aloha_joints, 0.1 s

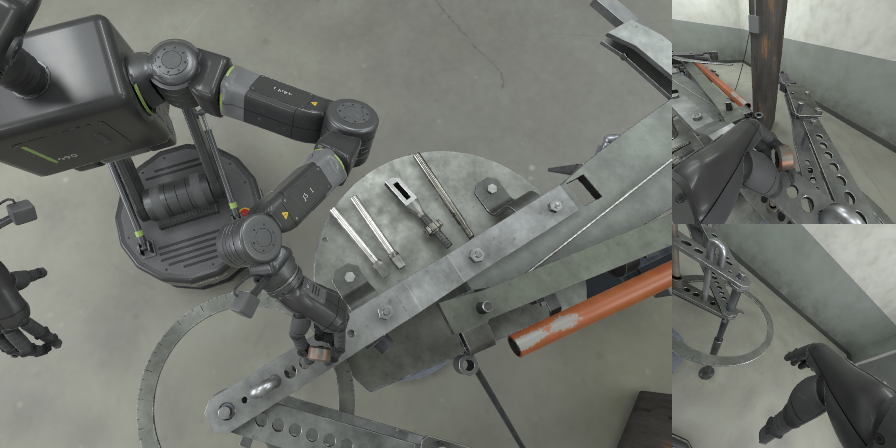R joints 133 34 -84 121 -90 95 -92, 411 -71 272, 0 0 -100, 100 0 0, 96, tips 15 -12 123, 21 106 124, 4 106 125, -13 107 122, -28 104 102. L joints 94 55 -59 109 40 -96 119, 616 319 267, 65 -25 -72, -39 -92 -4, 5, tips 17 -32 123, 17 -59 124, 7 -45 63, -10 -43 56, -22 -42 51. Torso joints 178. Camera 609 341 996, -25 9 -96, 31 95 1
[1.644, 0.960, -1.030, 1.895, 0.696, -1.669, 2.076, 0.05, 0.017, -0.032, 0.123, 0.017, -0.059, 0.124, 0.007, -0.045, 0.063, -0.010, -0.043, 0.056, -0.022, -0.042, 0.051, 2.323, 0.585, -1.462, 2.118, -1.578, 1.662, -1.613, 1.00, 0.015, -0.012, 0.123, 0.021, 0.106, 0.124, 0.004, 0.106, 0.125, -0.013, 0.107, 0.122, -0.028, 0.104, 0.102, 0.178]

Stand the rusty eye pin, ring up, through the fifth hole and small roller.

[1.642, 0.963, -1.030, 1.898, 0.696, -1.669, 2.077, 0.00, 0.019, -0.046, 0.118, 0.019, -0.045, 0.119, 0.007, -0.044, 0.063, -0.010, -0.044, 0.055, -0.022, -0.042, 0.051, 2.323, 0.586, -1.462, 2.119, -1.578, 1.661, -1.613, 1.00, 0.015, -0.012, 0.123, 0.021, 0.106, 0.124, 0.004, 0.106, 0.125, -0.013, 0.107, 0.122, -0.028, 0.104, 0.102, 0.178]
